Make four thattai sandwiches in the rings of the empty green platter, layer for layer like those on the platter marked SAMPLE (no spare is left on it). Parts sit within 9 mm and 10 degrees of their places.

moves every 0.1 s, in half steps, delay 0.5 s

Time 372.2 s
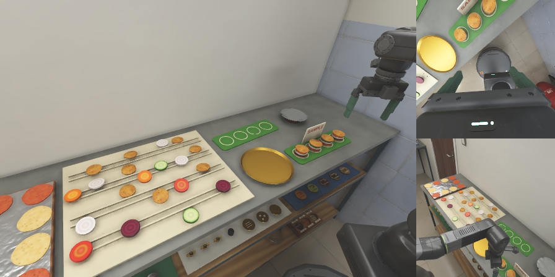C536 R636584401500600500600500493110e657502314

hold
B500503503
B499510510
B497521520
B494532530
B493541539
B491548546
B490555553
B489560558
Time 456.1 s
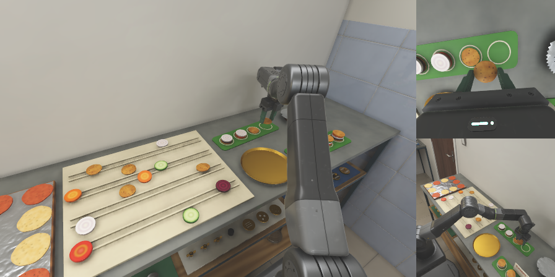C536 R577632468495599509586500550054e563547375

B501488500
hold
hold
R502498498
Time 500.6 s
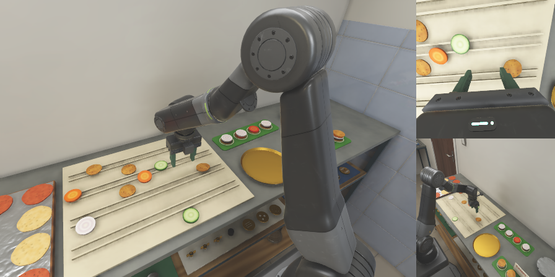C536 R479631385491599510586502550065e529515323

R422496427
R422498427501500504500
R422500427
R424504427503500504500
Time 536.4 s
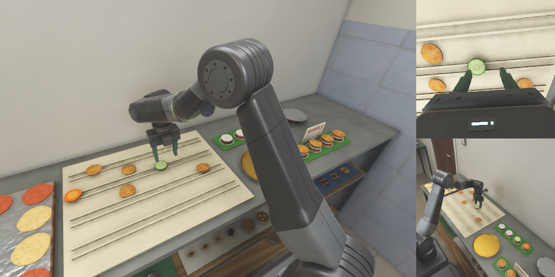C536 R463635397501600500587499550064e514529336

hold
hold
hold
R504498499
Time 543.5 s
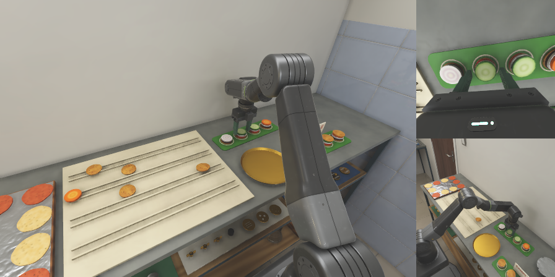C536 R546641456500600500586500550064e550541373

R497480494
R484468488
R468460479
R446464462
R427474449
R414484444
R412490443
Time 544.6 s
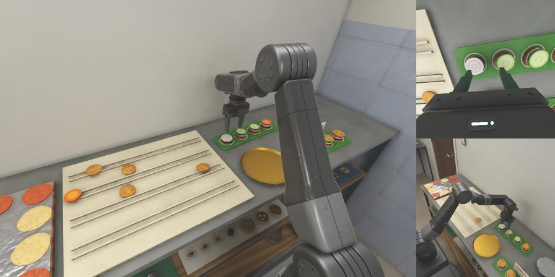C536 R530632446500600500586500550064e544532363

R412500443
R414500440
R414498442
R414498442
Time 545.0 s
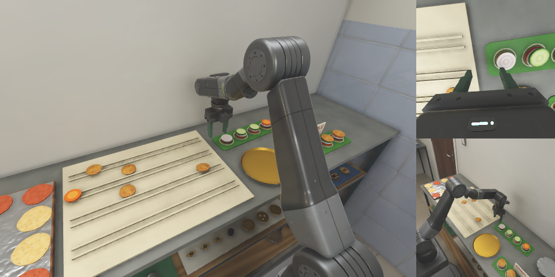C536 R511631433500600500586500550064e536529355

R414498442
R414498442
R414498442
R414498442
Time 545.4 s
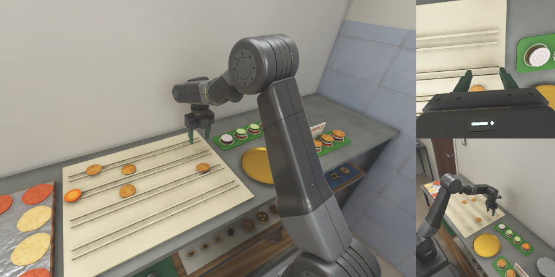C536 R492632421500600500586500550064e528527348

R414498442
R416500442
R416500442
R416498442
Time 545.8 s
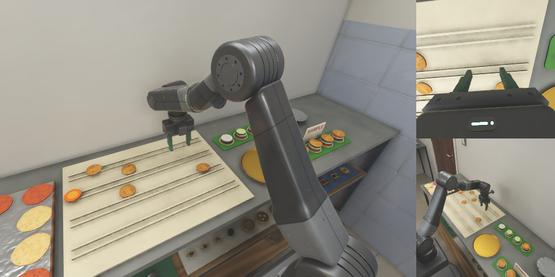C536 R473631408501600500586500550064e519528341

R414498442
R414498444
R414498444
R416498442
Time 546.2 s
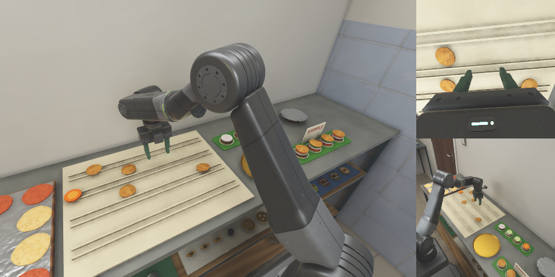C536 R454632395501600500586500550064e510531335

R416500442
R416500444
R416502444
R416504444
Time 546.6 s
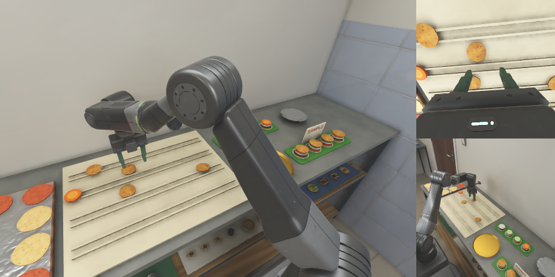C536 R435631383501600500586499550064e501536330

R419510446
R425514449
R439516459
R457516468
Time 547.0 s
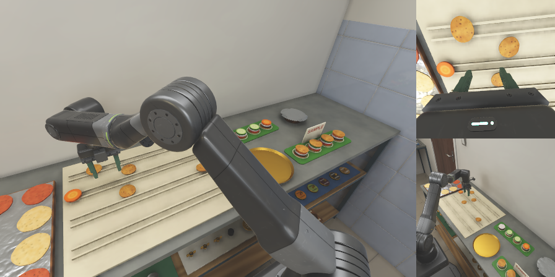C536 R416632371501600500586499550064e490544324

R475514480
R486508490
R495502497
hold
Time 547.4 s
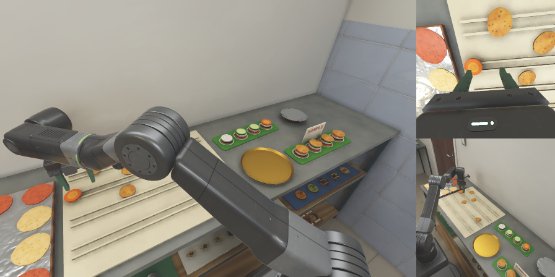C536 R399635360501600500586499550064e480557319

hold
hold
hold
R504498499
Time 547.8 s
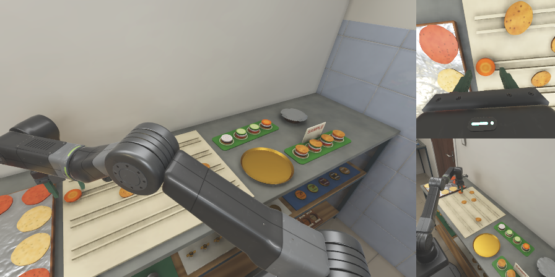C536 R395638357500600500586500550064e477561318

R506498501
hold
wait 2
R502514500500500500497
R502530500
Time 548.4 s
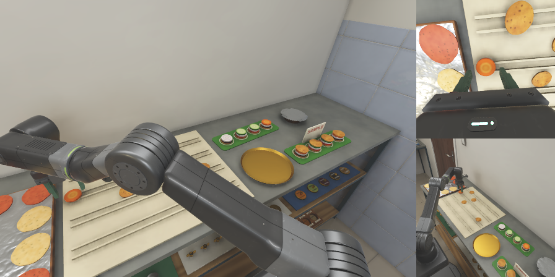C536 R395638357500600500586500550064e477561318

R504528499
R504514499
R502504500
R502502500500500500497
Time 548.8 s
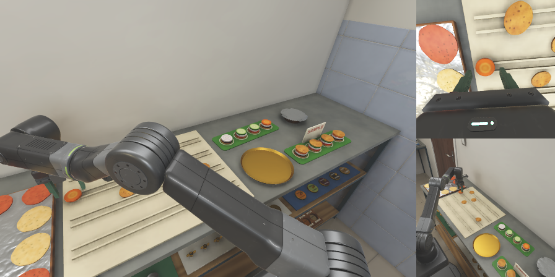C536 R395639357500600500586500550064e477561318

hold
R504498499500500500497
hold
R502498500500500502497
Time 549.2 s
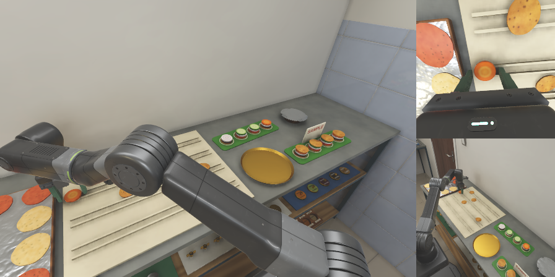C536 R395643357500600500586500550061e477563318

hold
R502498500500500500497
hold
hold
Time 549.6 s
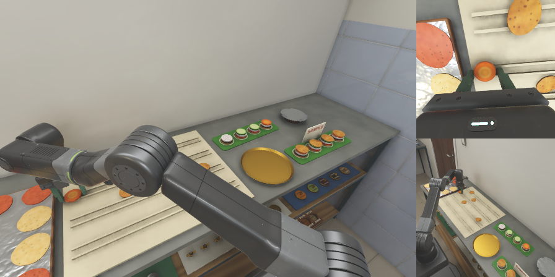C536 R395644357500600500586500550055e477563318

R504490499500500500497
R504482499
R509468503
R517458507
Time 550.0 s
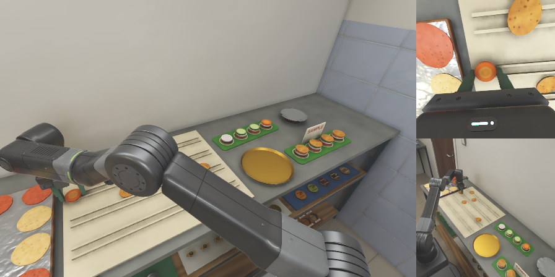C536 R395644357500600500586500550050e477563318

R538456522
R560462537
R579470551
R589482555
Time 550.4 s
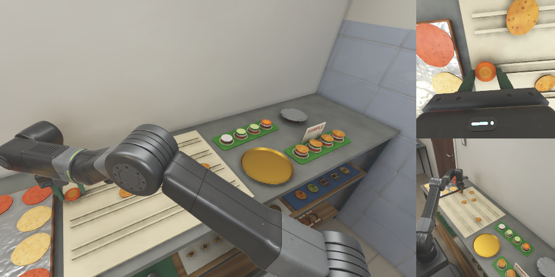C536 R396640358500600500586500550049e477561318

R594490556
R594494558
R594496558
R594498558
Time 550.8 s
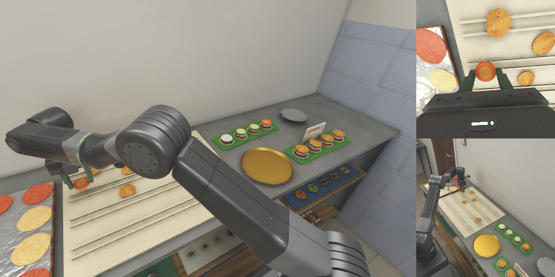C536 R405633364500600500586500550049e483553320

R592498559
R592498559
R594498558
R594496558
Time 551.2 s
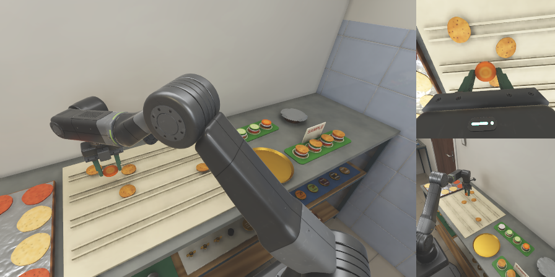C536 R425632377500600500586500550049e494541326

R594496558
R594498558
R594498558
R594498558
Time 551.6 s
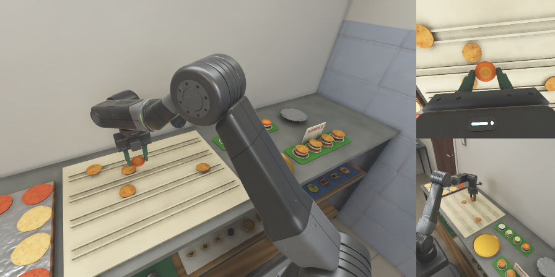C536 R445632390500600500586500550049e505534332

R594498558
R592498559
R592498559
R594498558
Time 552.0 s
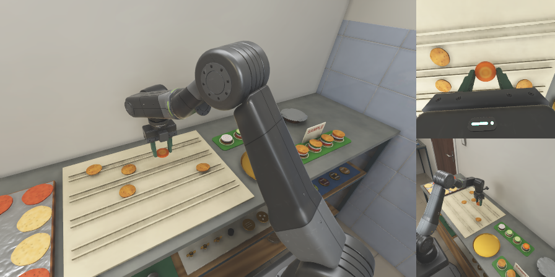C536 R467631404500600500586500550049e517528340

R594498558
R592500559
R592502557
R592504557
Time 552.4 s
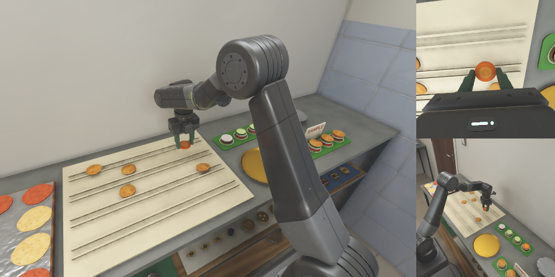C536 R487631418500600500586500550049e526527346

R587510553
R579514551
R563514541
R547516527
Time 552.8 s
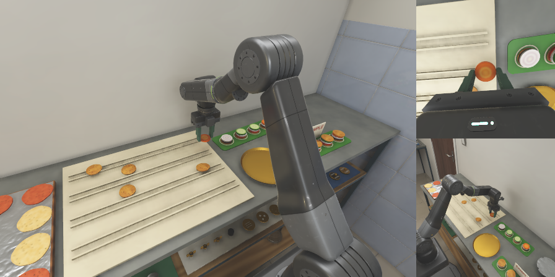C536 R508632431500600499586500550049e534528354

R529514516
R515510508
R507504503
hold
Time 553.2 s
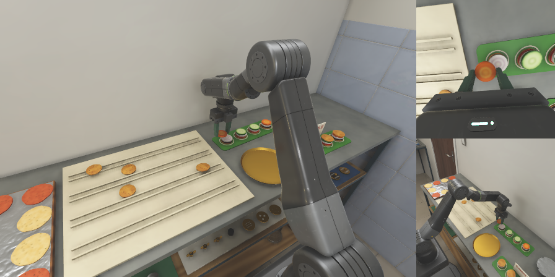C536 R523634441500600499586501550049e540531360

hold
hold
hold
R497498496
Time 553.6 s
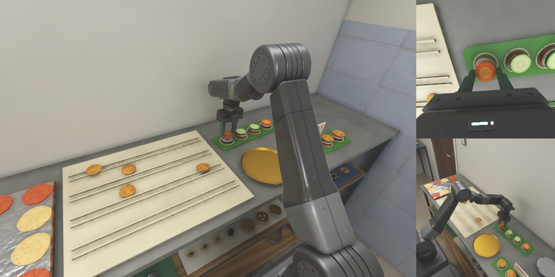C536 R529637445500600500586500550049e543534364

hold
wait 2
R500510498
R500522498
R500520498
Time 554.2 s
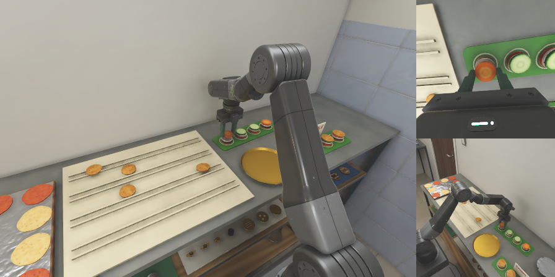C536 R528637444500600500586500550049e542534364

R500510498500500500514
R500504498
hold
hold
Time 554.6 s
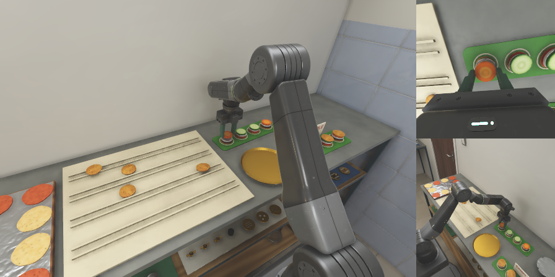C536 R528640444500600500586500550049e542535365

hold
R502498498
hold
hold
